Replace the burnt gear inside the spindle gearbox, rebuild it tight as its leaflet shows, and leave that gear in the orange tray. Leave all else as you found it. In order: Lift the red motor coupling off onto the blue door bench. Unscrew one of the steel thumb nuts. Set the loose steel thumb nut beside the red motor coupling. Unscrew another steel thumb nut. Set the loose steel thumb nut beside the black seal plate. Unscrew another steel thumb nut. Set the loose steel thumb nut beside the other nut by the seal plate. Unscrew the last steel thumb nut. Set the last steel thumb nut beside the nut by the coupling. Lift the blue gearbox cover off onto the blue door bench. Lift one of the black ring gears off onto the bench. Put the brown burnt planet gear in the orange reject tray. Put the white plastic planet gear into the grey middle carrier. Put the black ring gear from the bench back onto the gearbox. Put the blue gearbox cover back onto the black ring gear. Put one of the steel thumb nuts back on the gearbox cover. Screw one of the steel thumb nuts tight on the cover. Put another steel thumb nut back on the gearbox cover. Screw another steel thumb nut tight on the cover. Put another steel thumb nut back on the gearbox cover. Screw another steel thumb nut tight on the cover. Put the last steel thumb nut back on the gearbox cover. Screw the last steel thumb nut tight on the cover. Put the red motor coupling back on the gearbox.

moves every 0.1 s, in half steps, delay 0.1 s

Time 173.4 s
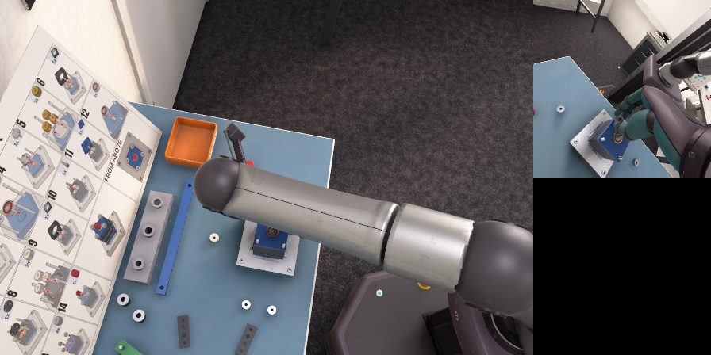C565 R516706328500600500598500521009t515534625i524557626m506558626r490540566l478539559e565625285

R502498498502346500500t500510497i498496498m500497498r500500497l501501498
R500498498502342500500
R502498498502342500500t500511497i499494498m500496499l501501497
R502498498502342500500r500500497
R502498498502346502500l500500498
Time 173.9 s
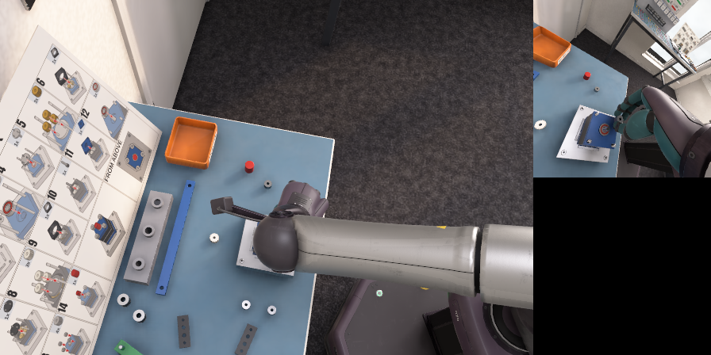C565 R516707328500600499528501596007t515534625i524557626m506557625r490540563l479540557e586612281

R505498497500350502500i499494498m500496498r500500497l500500498
R505498497502374502500
R504498499502400502500r500500497l500500498
R502498498502420502500
R502498500500430502500t500509497i498493497l500501498e529498526
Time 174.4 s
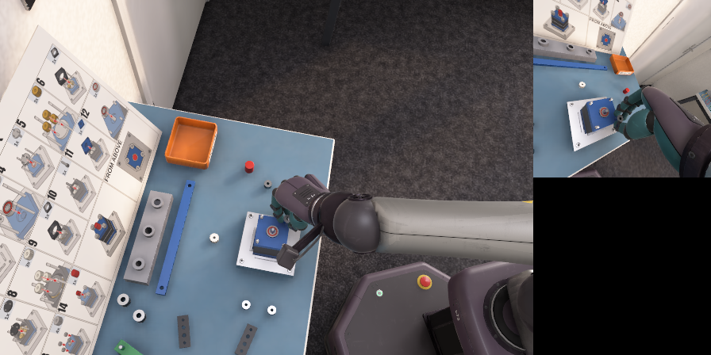C565 R517706328501600499437501578006t515536625i525557626m506557626r491540559l479540554e607606287

R502498500500432502500r499501498l500501498
R502498502500436502500e519500536
R502498502502438502500
R502498502500438502500r500502499l500501499
R502498502500438502500
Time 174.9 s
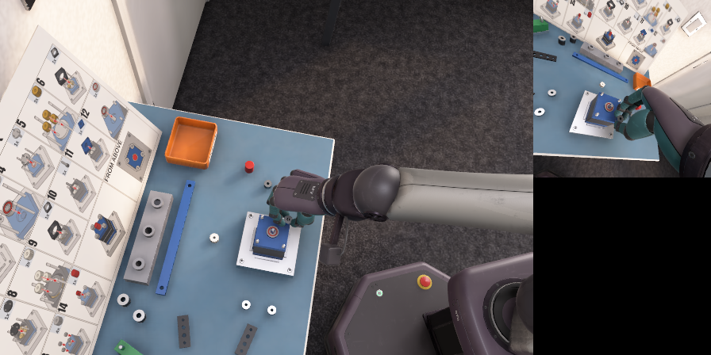C565 R517707328501600499408501540006t515535624i524556626m506557626r490541557l478541552e611605293

R502498502500436502500
R502498502500422502500e496510562
R502498502500408502500
R500498502498394502500
R500498502498376502500
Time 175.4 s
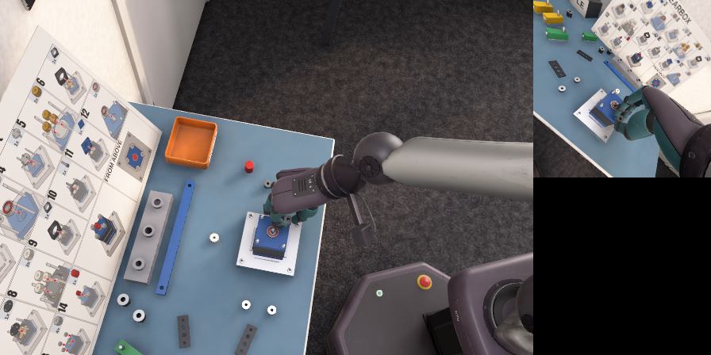C565 R517707328501600500400501491006t515535624i524557626m506557626r490542556l478542551e611607303

R500498502498360502500
R502498502498348502500
R502498502498344502500
R502498502498344500500
R502500502500344500500
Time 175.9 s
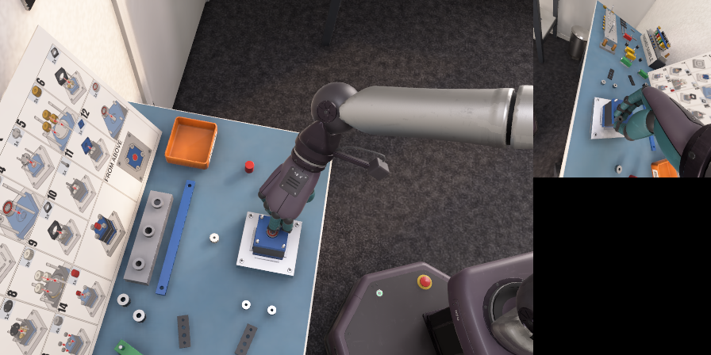C565 R517706328499600500451500413007t515535625i524556625m506557625r490542556l478542551e601616326

R502500502500344498500
R500498500502344498500
R500498500502344498500
R500498500502358498500
R500498498503400496500
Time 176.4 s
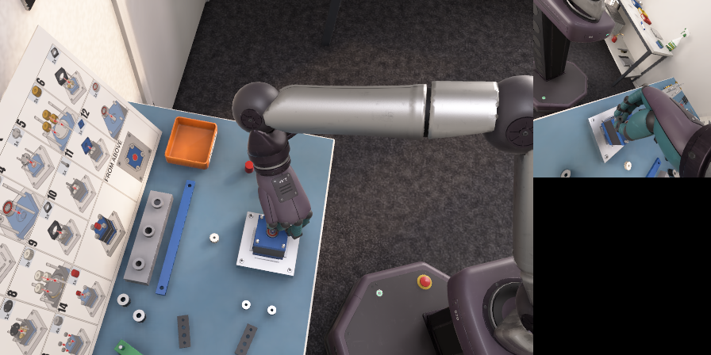C565 R516706328498600499555500417007t515535624i524556626m506557625r490542556l478542551e582631336

R500498498503444496500t501507498i499496499m500497499
Rt500502500i500499500m500499500
R502492500502496498500t500498500i500501500m500502500
R502482500502522498500t499496500i500503500m500504500
R502472500502554498500t499495499i500504499m500505499
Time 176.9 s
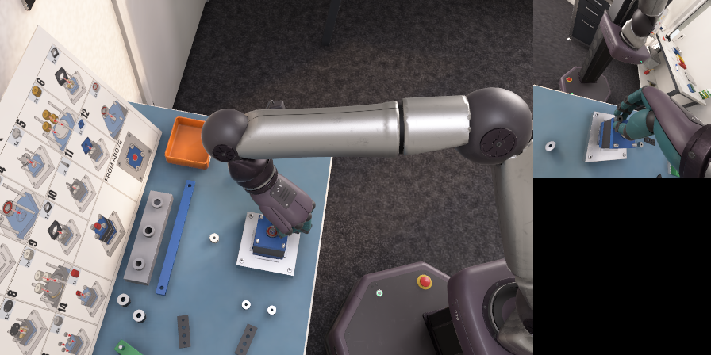C565 R516706328499600499586500449009t515534625i525557626m506557626r490542556l478542551e576634334

R502478500500596500500t500497500
R502486498500628500500t500499500i500504500r500499502l500499501
R504494501500646500500t500501500i499502500r500497503l501498505
R502496498498654500500r500498506l500498503
R502498500498658500500l501498505
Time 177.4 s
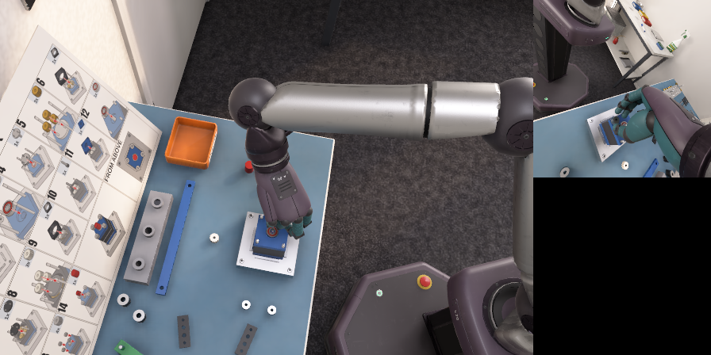C565 R516703328500600500538500407017t515530624i524562625m506562625r490541558l478541552e585628334

R502498500498658500500r500500503l500499504
R504498501498658500500r500500502l501499504
R504500501500658500500r500500502l500500502
R504500501500660500500r500500502l500500502
R504500501502652500500r500500502l500500501
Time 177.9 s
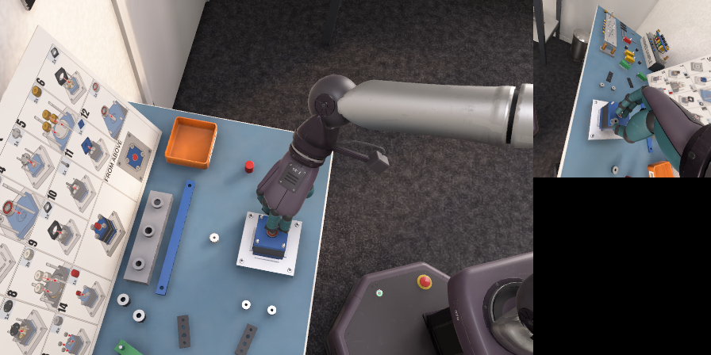C565 R516702328501600499434500425017t515531624i524562625m506562625r490540563l479539558e604613320

R504498501502630502500r500500502
R504498503502606502500
R504498503502588502500
R502500500502580500500
R502498498502572500500
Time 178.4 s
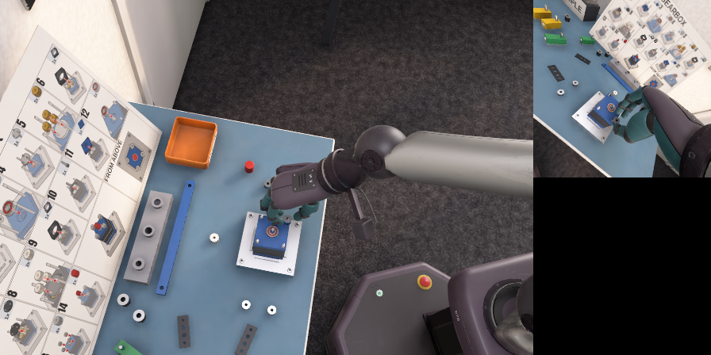C565 R516703328501600499400501505017t515531624i524562625m506562625r490540566l478539559e612606299

R500498498502568502500
R500496500502566502500e495498464
R500498500502566502500
R500498500500572500500e480500469
R500498502500582500500
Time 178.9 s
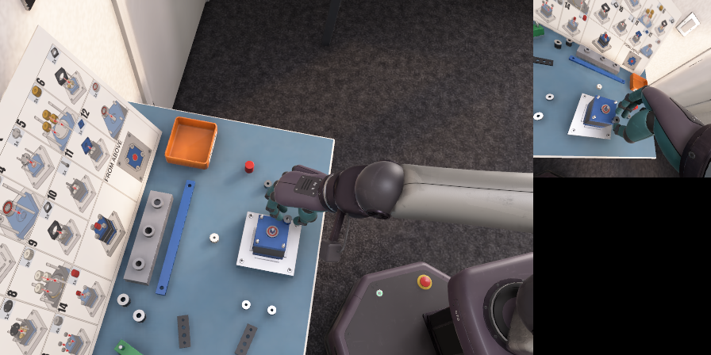C565 R517703328500600499414501550017t515531624i524562625m506562625r490540566l478539559e613605291

R500496502502592500500
R499496504502602500500
R500496502502622500500
R500498502502638498500
R500500500502650498500e374540467
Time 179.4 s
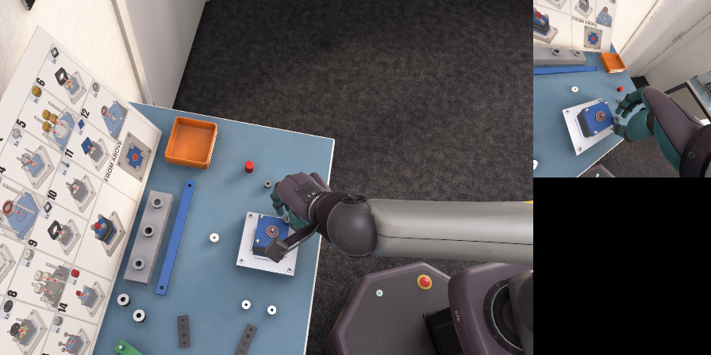C565 R516702328500600498463501593017t515531624i524562625m506562625r490540566l478539559e604606287

R500500498500656498500
R501500496500658498500
R503502496498658498500
R503502496496658497500
R502506498496650497500
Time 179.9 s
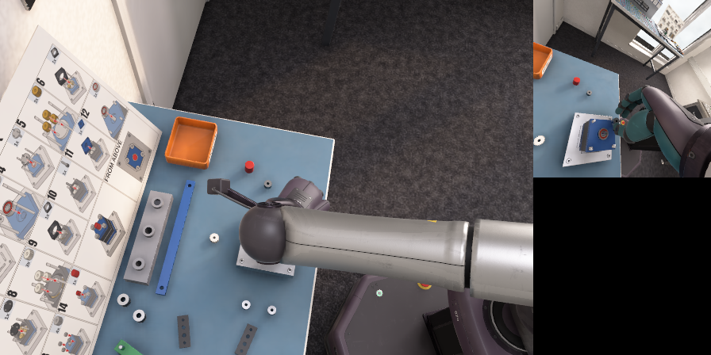C565 R516702328498600501565501576017t515531624i524562625m506562625r490540566l478539559e579616282

R500518498496626497500
R500526498496594497500
R502524498496556499500
hold
R502504500
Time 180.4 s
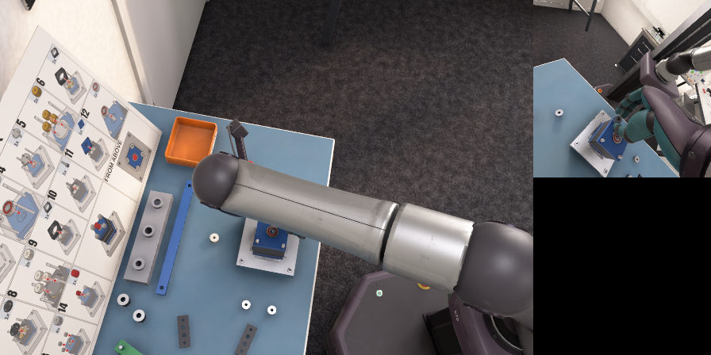C565 R516705328500600501600500504017t515531624i524562625m506562625r490540566l478539559e563627286

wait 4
R502500498
hold
hold
hold
Rt500502500i500498500m500498500
Rt500505500i500496500m500496500
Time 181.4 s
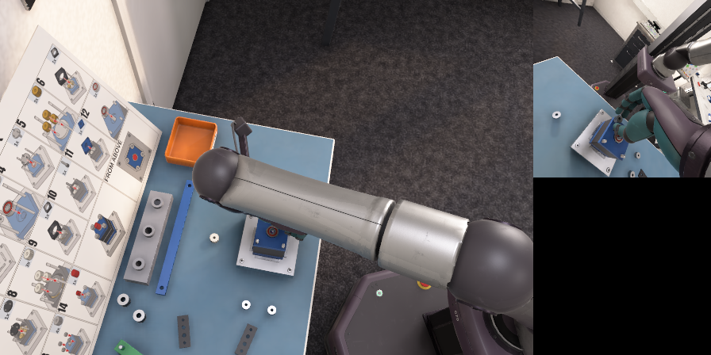C565 R516706328500600500600500500017t515531624i524562625m506562625r490540566l478539559e563627286

Ri500495500m500496500
Rt500504500i500495500m500496500
Rt500499500i500500499m500496500
Ri500501500m500496500
Rt500503500i500498500m501500500
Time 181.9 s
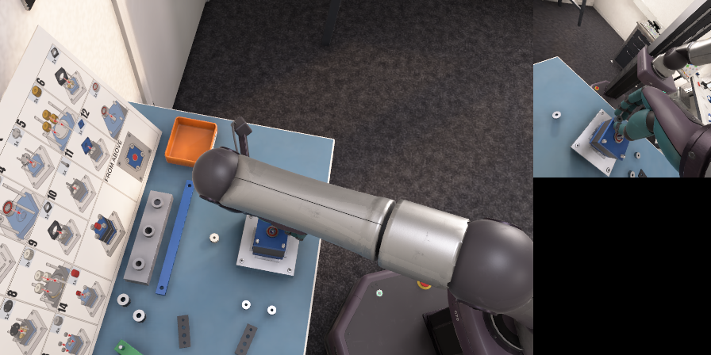C565 R516706328500600500600500500010t515533625i524559625m506557625r490540566l478539559e563627286

Rt501508498i499495499m500499498r500501499l501500499
R502500500500498500500r500500497l501500497
R502500500500466500500m500497499e515486495
R502500498500418500500m500497499r500500497
R502500498500376500500r500500497l500500498
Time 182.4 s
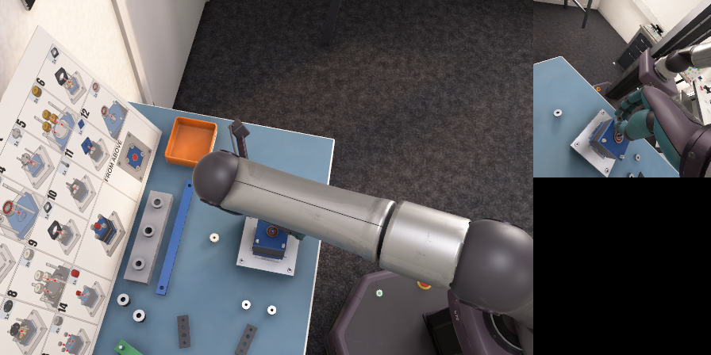C565 R516706328500600500600500510008t515535624i524558625m506557625r490540563l479539557e563627286

R502498498500354500500l500500498
R502498498500348500500t500507498r500501498l500501498
R502498498502344500500t499508498i499495499r500501498l500501498
R502498498502344500500r500501498
R502498498502344502500t499509497r500501498l500501498
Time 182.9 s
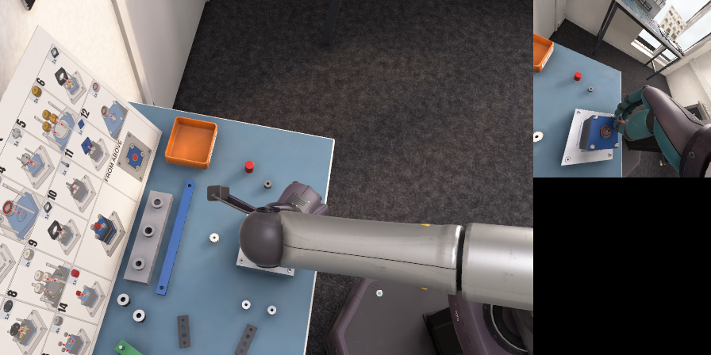C565 R516706328500600499544501590007t515535624i524558626m506557625r490541560l479540554e580615281

R502500498500346502500m500497499r499501498l500501498
R502500498500348502500r499501498
R502500498502366502500t500508498l500501498
R502498498502392502500
R502500498502416502500r500501499
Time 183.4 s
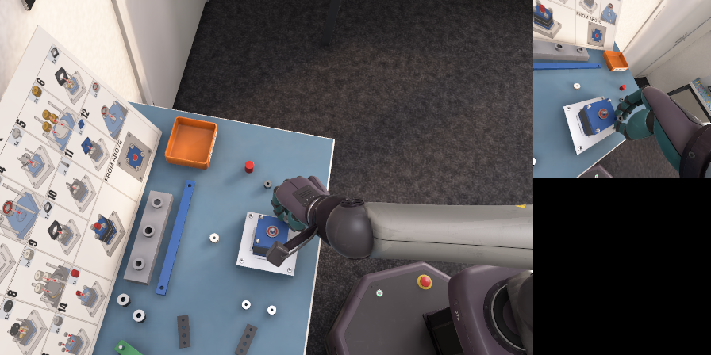C565 R517706328501600499445501584007t515536624i524558626m506557625r490542557l478541551e604606286

R502500498500428502500
R502500500500432502500e525498529
R502500500500436502500
R502500500500436502500e517500540
R502500500500436502500
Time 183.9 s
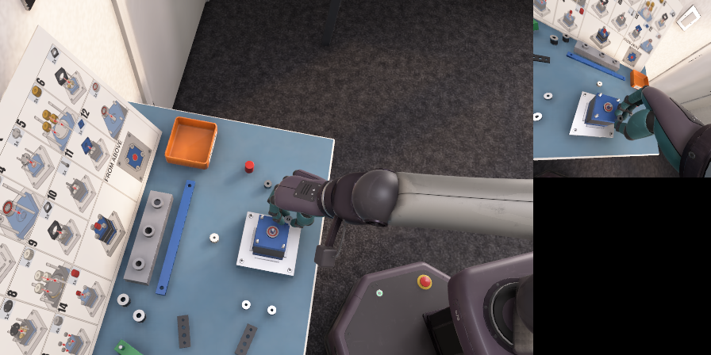C565 R517706328501600499411501546007t514536624i524558626m506558625r490543556l478542551e611605291

R502500500500438502500
R500500500500436502500
R500500500500424502500i499494498m500497499
R500500500500410502500
R500500500498396502500e480522592
